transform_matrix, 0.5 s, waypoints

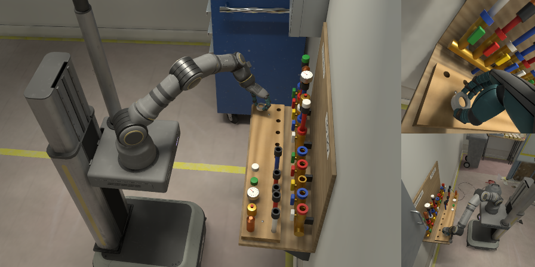R 481 319 65, 3 -1 -100, 89 -46 4, 26, tips 13 19 104, 20 58 106, 5 57 105. Base. Camera 516 -925 1348, -15 64 -76, 99 15 -7
matrix: 0.461 0.887 0.032 0.481 0.887 -0.461 -0.015 0.319 0.002 0.036 -0.999 0.065; gripper: 0.026; thumb: 0.013 0.019 0.104; index: 0.020 0.058 0.106; middle: 0.005 0.057 0.105
base: 0.000 0.000 0.000

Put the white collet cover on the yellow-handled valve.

matrix: 0.460 0.887 0.032 0.548 0.888 -0.459 -0.015 0.139 0.001 0.035 -0.999 0.152; gripper: 0.012; thumb: 0.014 0.032 0.101; index: 0.019 0.050 0.104; middle: 0.005 0.053 0.103
